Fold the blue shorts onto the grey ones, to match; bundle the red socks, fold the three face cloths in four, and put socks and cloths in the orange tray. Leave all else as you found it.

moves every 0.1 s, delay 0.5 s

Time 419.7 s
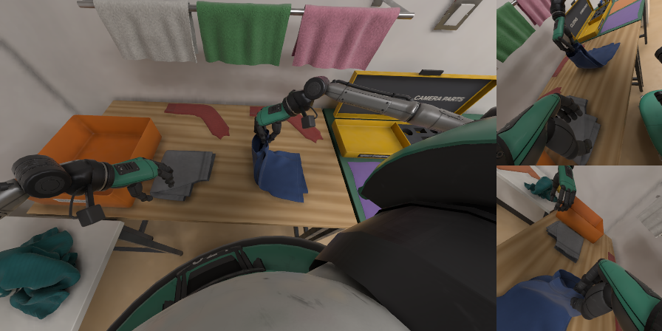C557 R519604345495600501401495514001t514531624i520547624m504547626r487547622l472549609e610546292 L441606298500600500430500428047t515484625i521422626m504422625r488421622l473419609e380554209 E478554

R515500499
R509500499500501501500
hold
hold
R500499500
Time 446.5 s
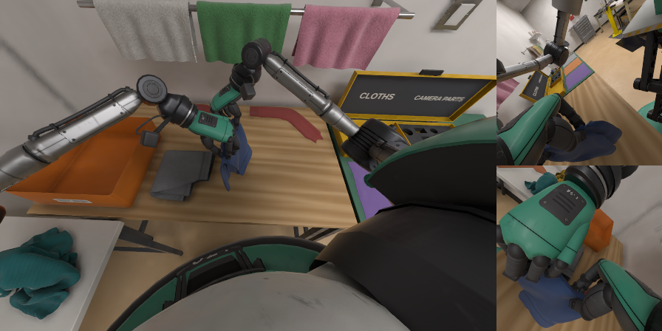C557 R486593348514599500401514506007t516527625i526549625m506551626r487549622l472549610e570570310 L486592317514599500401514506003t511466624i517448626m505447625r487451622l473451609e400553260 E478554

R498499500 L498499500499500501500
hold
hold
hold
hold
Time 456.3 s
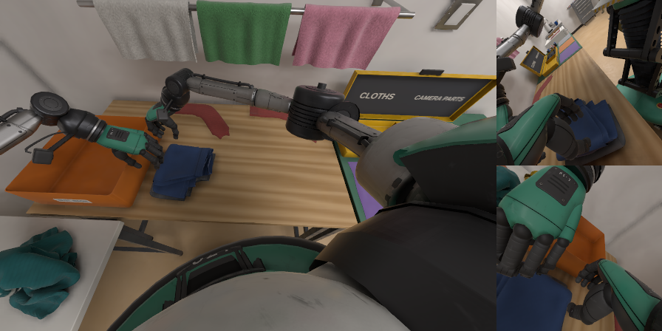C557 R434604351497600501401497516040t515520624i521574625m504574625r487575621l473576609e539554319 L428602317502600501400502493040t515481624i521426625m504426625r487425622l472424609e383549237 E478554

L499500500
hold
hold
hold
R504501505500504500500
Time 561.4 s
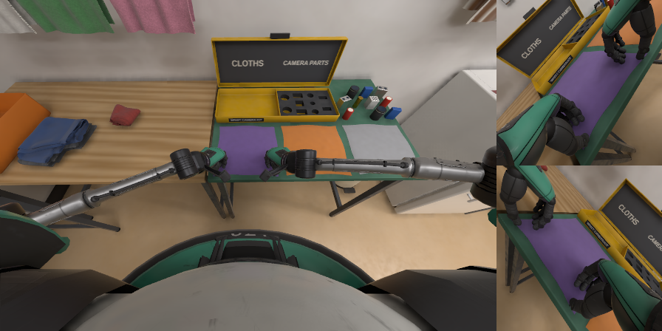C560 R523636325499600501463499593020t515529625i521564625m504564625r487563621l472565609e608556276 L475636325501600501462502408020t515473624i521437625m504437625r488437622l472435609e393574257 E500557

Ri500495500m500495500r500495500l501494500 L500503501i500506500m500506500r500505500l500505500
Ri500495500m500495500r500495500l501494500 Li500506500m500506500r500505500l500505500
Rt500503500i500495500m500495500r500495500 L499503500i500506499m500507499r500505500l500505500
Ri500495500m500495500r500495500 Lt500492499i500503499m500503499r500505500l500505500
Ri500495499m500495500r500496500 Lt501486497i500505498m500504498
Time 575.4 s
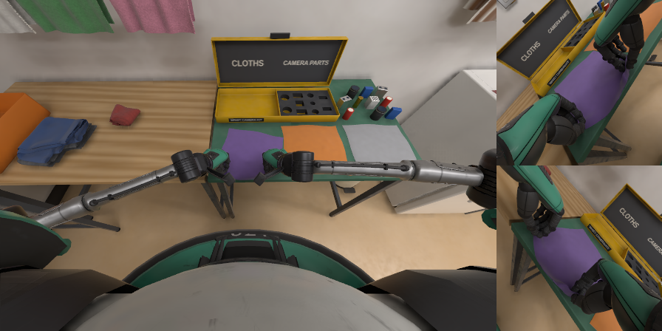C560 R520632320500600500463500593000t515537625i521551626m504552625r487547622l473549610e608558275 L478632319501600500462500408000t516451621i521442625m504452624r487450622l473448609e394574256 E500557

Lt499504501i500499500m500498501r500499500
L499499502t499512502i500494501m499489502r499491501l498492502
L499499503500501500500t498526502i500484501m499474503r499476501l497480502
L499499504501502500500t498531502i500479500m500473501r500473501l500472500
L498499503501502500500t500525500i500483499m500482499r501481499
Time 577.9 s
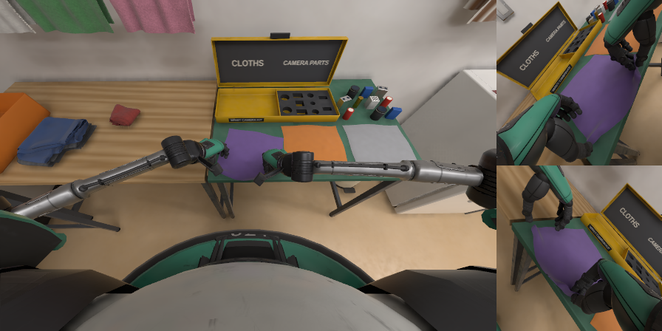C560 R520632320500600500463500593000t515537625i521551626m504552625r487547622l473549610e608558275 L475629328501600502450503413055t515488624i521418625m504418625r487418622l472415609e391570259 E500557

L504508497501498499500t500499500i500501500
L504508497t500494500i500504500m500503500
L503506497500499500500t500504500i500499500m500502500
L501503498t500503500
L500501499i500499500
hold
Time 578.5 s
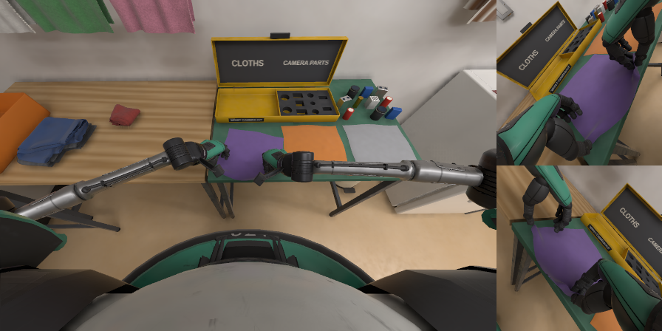C560 R520632320500600500463500593000t515537625i521551626m504552625r487547622l473549610e608558275 L476631327502600503451504413046t515482624i521422625m504420625r487421622l472419609e392572258 E500557

hold
L500501500
L500503500
L500505500
L500505500
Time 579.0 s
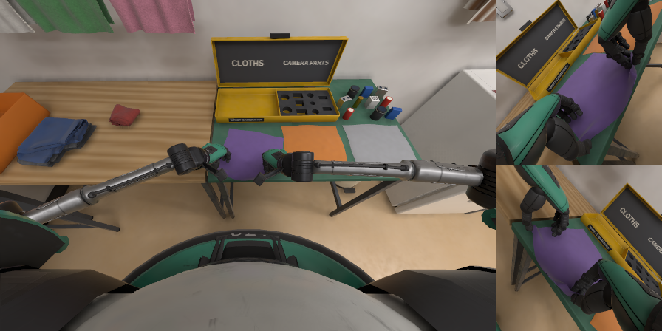C560 R520632320500600500463500593000t515537625i521551626m504552625r487547622l473549610e608558275 L477634327502600503452504412047t515485624i521422625m504422625r487421622l472419609e393573257 E500557

L500505500501499499500
L501505500
L500500500500500500500
hold
L500500500
hold
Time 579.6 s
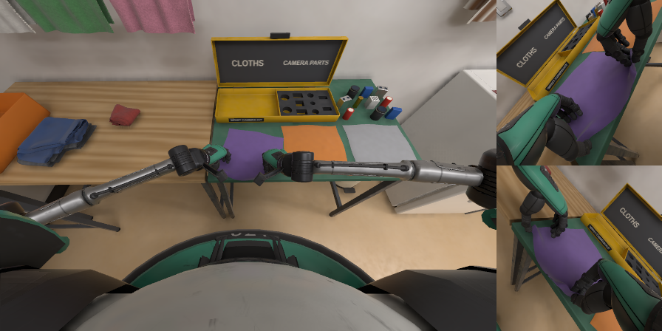C560 R520632320500600500463500593000t515537625i521551626m504552625r487547622l473549610e608558275 L477636327502600503452504412047t515485624i521422625m504422625r487421622l472419609e393574257 E500557

hold
Lt501499500
hold
L500501500
L500502500
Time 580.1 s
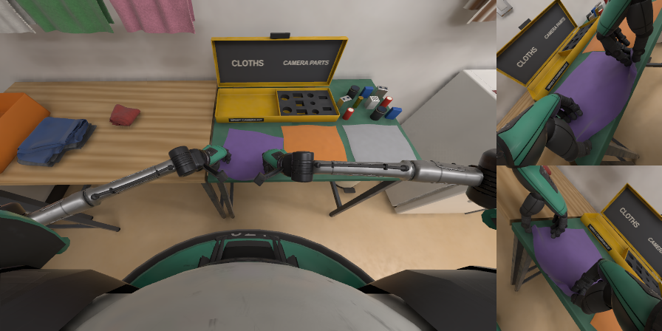C560 R520632320500600500463500593000t515537625i521551626m504552625r487547622l473549610e608558275 L477636327502600504453504412048t515485624i521422625m504422625r487421622l472419609e394574257 E500557

L500504500t501499501
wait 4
L500503499
hold
Lt502499500
hold
Lt502499499
Lt502498499i500501500r500501499
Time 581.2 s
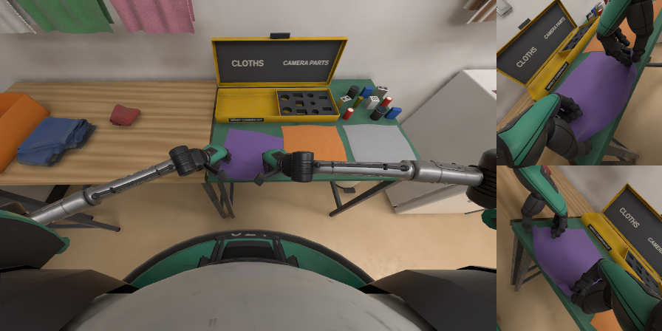C560 R520632320500600500463500593000t515537625i521551626m504552625r487547622l473549610e608558275 L477636327502600503453504412048t514485625i521422625m504422625r487421622l472419609e394574257 E500557

L500503500t501494500i500505500m500505500r500506499l500505500
Lt501495500
Li500505500r500505500
Lt501495500i500505500m500504500r500504500l500505500
Lt501495500i500505500m500504500r500504500l500505500
Li500505500m500504500r500504500l500505500
Lt501494500i500505500m500504500r500504500l500505500
Li500505500m500504500r500504500l500505500
Lt501493500i500505500m500504500r500504500l500505500
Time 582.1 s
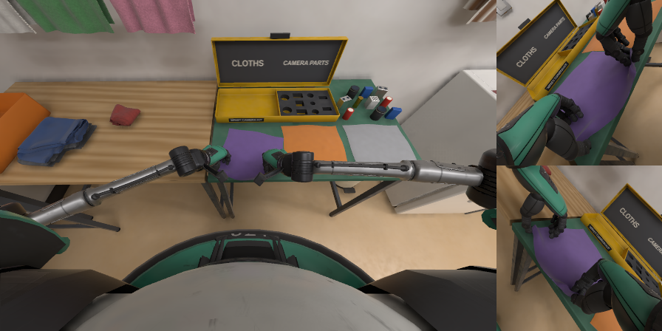C560 R520632320500600500463500593000t515537625i521551626m504552625r487547622l473549610e608558275 L477636327502600503453504412041t514484624i521428625m504427625r487428621l472425609e394574257 E500557

Lt501492500i500505500m500504500r500504500l500505500
Li500505500m500504501r500504500l500505500
Lt501491500i500506500m500504501r500504500l500505500
Lt501490499i500506500m500505500r500504500l500506500
Lt501489499i500506499m500506499r500504500l500506500
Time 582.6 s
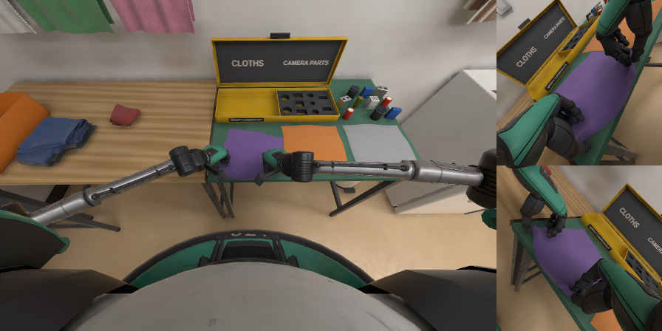C560 R520632320500600500463500593000t515537625i521551626m504552625r487547622l473549610e608558275 L477636327502600503453504412034t514484625i521436625m504434625r487434621l472433609e394574257 E500557

Lt501488499i500506500m500506500r500504500l500506500
Li500505500m500505500r500504500l501506500
Lt501488499m500505500r500504500
Lt501486499m500506500r500504500
L500503502i500504499m500506500r500505500l500504500
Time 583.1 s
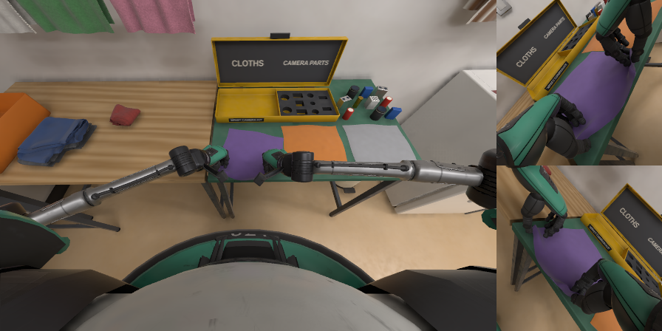C560 R520632320500600500463500593000t515537625i521551626m504552625r487547622l473549610e608558275 L477636326502600503453504412025t514482625i521445625m504441625r487440621l472441609e394574257 E500557

Lt501486499i500504499m500506500r500505500l500504500
Lt501486499r500505500
Lt501486499r500505500
Lt501485499
L500503502t501484498m500501500
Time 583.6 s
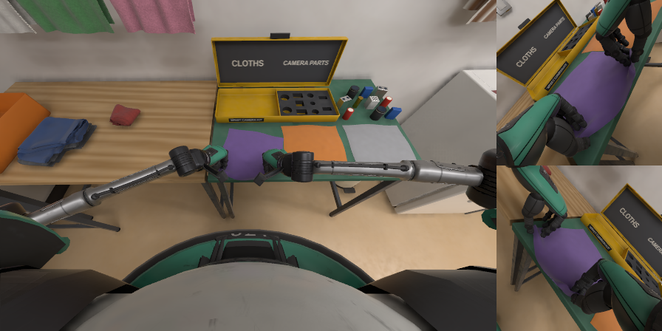C560 R520632320500600500463500593000t515537625i521551626m504552625r487547622l473549610e608558275 L477636326502600503453504412013t514477626i521450626m504449626r487447621l473448609e394574257 E500557

Lt501485498
Lt501484498
L499503501t502483495i499504498m501502498
Lt503472491i499510496m501505497
Lt505464484i498517492m501509495
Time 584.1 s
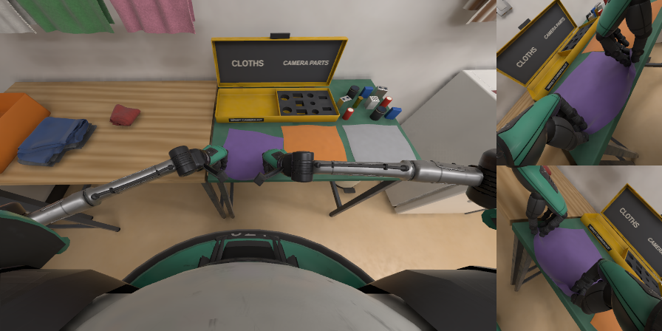C560 R520632320500600500463500593000t515537625i521551626m504552625r487547622l473549610e608558275 L477636327502600503453504412002t514469627i521453625m504453626r487453621l473451609e394574257 E500557

Lt505463483
L500503502
L501503503t505464484i498516492
L501503504
L501503505
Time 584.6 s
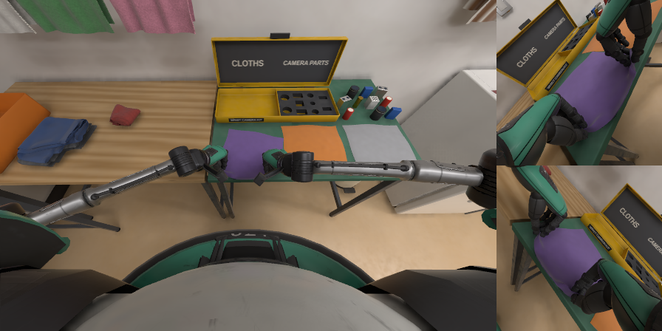C560 R520632320500600500463500593000t515537625i521551626m504552625r487547622l473549610e608558275 L477636327502600504453504412000t514466626i522452625m504452626r487453621l473451609e393574257 E500557

L502503505
L502504504499500501500
L502504504
L502503504
L502503505
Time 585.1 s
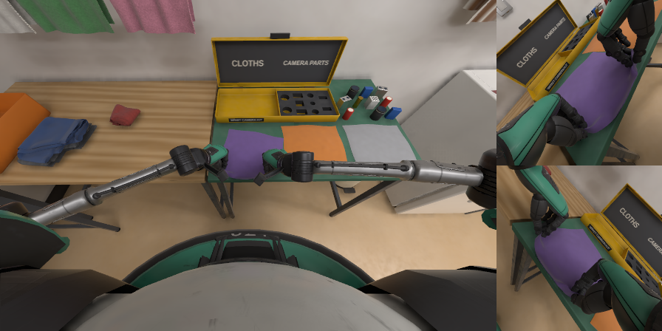C560 R520632320500600500463500593000t515537625i521551626m504552625r487547622l473549610e608558275 L478636328503600504453504412000t514464626i521452625m502453626r487453621l473451609e394574258 E500557

L502503505
L501503505
L501503504
L502503505500499500500
L502504505
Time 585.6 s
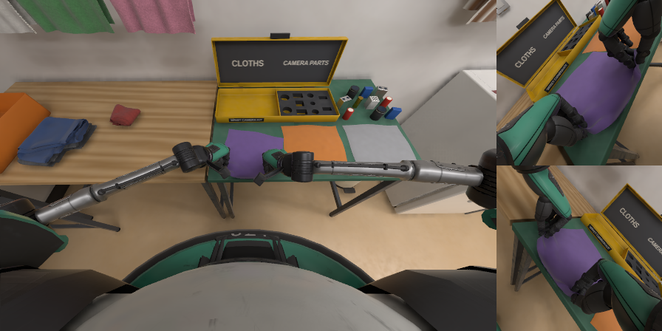C560 R520632320500600500463500593000t515537625i521551626m504552625r487547622l473549610e608558275 L479636330502600503452503412000t514464626i522451625m502453625r487453621l473451609e396575260 E500557

L502503505499500500500
L502503505
hold
hold
L500504502
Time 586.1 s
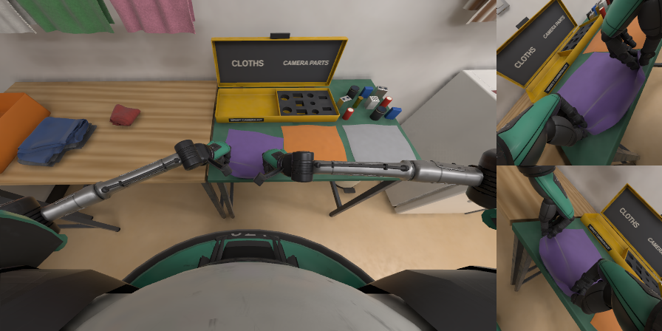C560 R520632320500600500463500593000t515537625i521551626m504552625r487547622l473549610e608558275 L480636331502600502453503412000t514464626i522451625m502453625r487453621l473451609e397576261 E500557

L500503502
hold
hold
hold
L500501500500499501500
R500500500 L499498499
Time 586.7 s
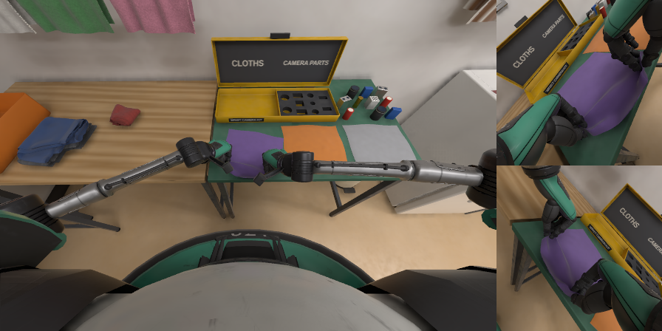C560 R520632320500600500463500593000t515537625i521551626m504552625r487547622l473549610e608558275 L480636332502600501453502412000t514464626i522451625m502453625r487453621l473451609e398576262 E500557

L499495498499499501500
R500500499 L499493496499498501500
L499494494
R499500498 L498497492500498500500
R499499498 L498498491
R499499498 L498498490500498500500
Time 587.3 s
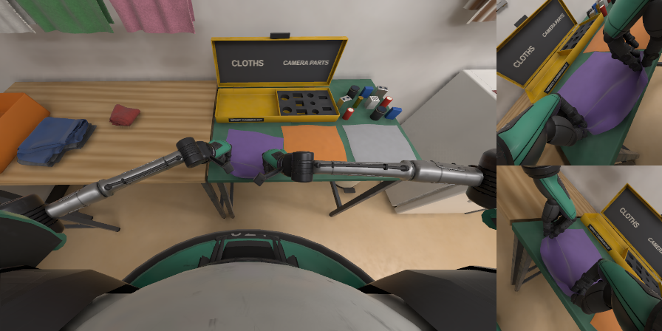C560 R520632320500600500463500593000t515537625i521551626m504552625r487547622l473549610e608558275 L480635331500600501453501411000t514463626i522451625m502453625r487453621l473451609e398576261 E500557

L499498489
R500500498 L498498489500498501500
L498499488500498500500
R500500498 L498499487500498500500
L498499487500498500500
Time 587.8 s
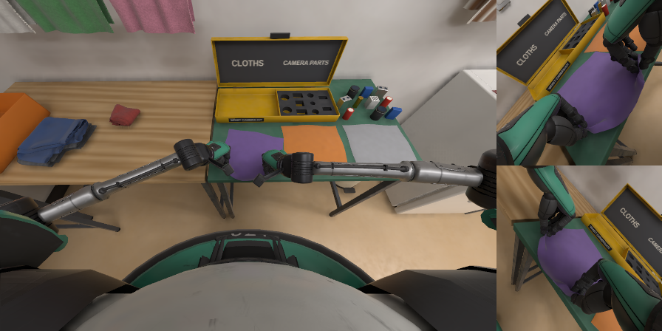C560 R519632319500600500463500593000t515537625i521551626m504552625r487547622l473549610e608558275 L479633327500600500457500410000t514463626i522451625m502453625r487453621l473451609e396575259 E500557

R500499498 L498499487
L498499487500499500500
R500500499 L499500487499498500500
R499500499 L499500489
L499500491500499500500
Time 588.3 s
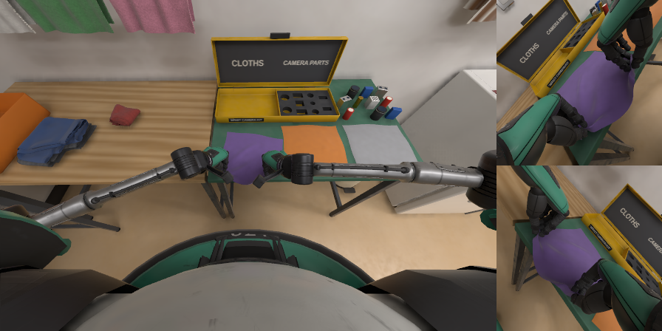C560 R519632318500600500463500593000t515537625i521551626m504552625r487547622l473549610e608558274 L478632321500600501460500408000t514463626i522451625m502453625r487453621l473451609e394575255 E500557

L499500494
hold
hold
hold
R501497500 L500496501499500500500
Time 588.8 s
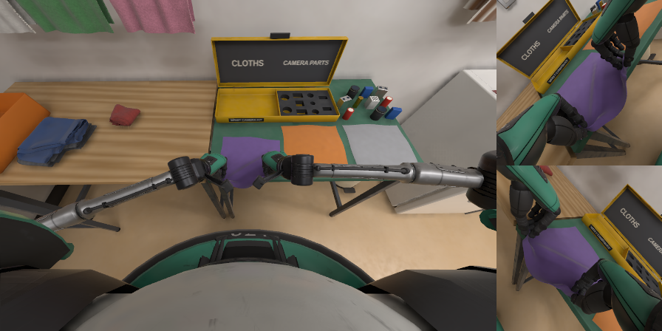C560 R519631318500600500463500593000t515537625i521551626m504552625r487547622l473549610e608558274 L477632315500600500462500407000t514463626i522451625m502453625r487453621l473451609e392574252 E500557

R501494501499500500500 L500492503
R501492503498500500500 L501490504498500500500
R500492504498500500500 L501490504
R500492504498500500500 L501489504497500500500
R501491504497500500500 L501489505497500500500
R501491504497500500500 L501489506497500500500
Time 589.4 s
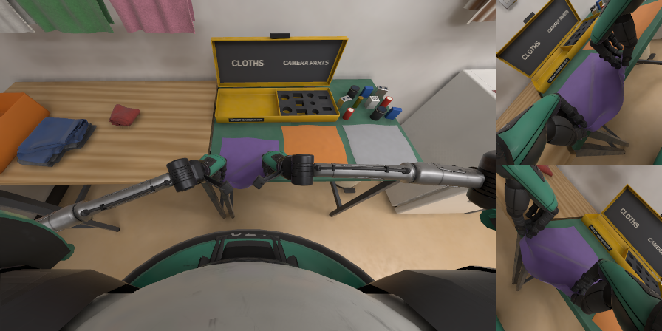C560 R519630318500600499463501593000t515537625i521551626m504552625r487547622l473549610e608557274 L477631315500600500462500407000t514463626i522451625m502453625r487453621l473451609e392574252 E500557

R501492505497500500500 L501489507497500500500
R501493506496500500500 L500490508496500500500
R501493507496500500500 L500491508496500500500
R501494508496500500500 L501492510496499500500
R501494509496500500500 L502492511496500500500
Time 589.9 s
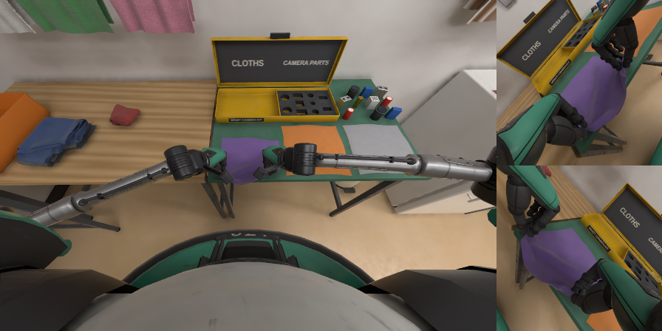C560 R520626320500600495463505593000t515537625i521551626m504552625r487547622l473549610e609555276 L478625317500600495462495408000t514463626i522451625m502453625r487453621l473451609e392573256 E500557

R501494509495500500500 L501492512495500500500
R501494510494500500500 L501492513495500500500
R501494511494500500500 L501493514494500500500e507496516
R501494511495500500500 L501493515494500500500
R502495511495500500500 L501493516494500500500
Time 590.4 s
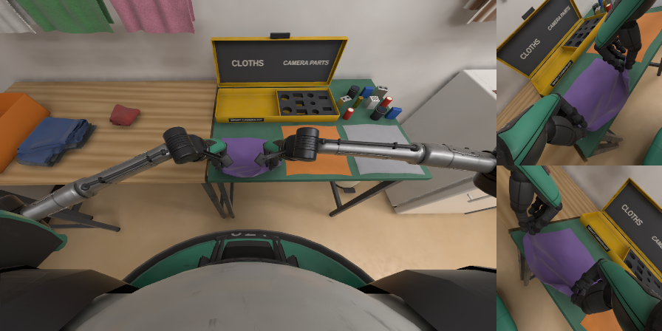C560 R520623323500599488463512592000t515537625i521551626m504552625r487547622l473549610e608552278 L478621321500599488462488408000t514463626i522451625m502453625r487453621l473451609e395573261 E500557

R501496511494500500500 L501495516494500500500
R501497511494500500500e493494509 L500496516495500500500
R501498512494500500500 L500497516495499500500
R501499511495500500500 L500499515494499500500
R501500510495500500500 L501500514495500500500
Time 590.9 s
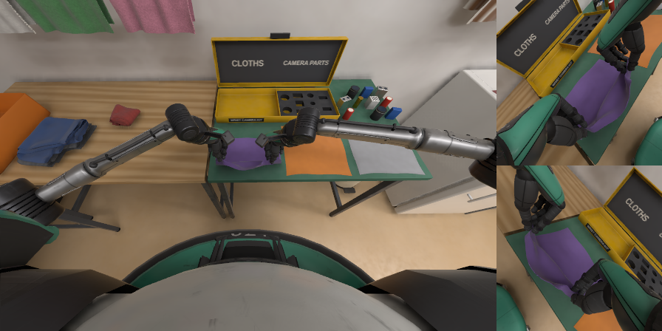C560 R521620328500597477463521590000t515537625i521551626m504552625r487547622l473549610e606550281 L479617328500597477462479410000t514463626i522451625m502453625r487453621l473451609e399572269 E500557

R502501510495500500500 L501501513495500500500
R501502510495500500500 L501502513495500500500
R501503509495500500500 L501504512495500500500
R501503508495500500500 L501504512496500500500
R501504508496500500500 L500505512496500500500
